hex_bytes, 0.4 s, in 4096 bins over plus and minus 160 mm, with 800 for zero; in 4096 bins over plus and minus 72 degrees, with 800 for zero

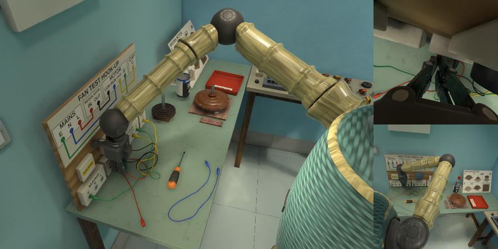R -226 770 663, -8 99 9, 30 -7 95, 9. Camera 835, 2 65 76, 100 -2 0

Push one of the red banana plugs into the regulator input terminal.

7F88048018057F6801C8C
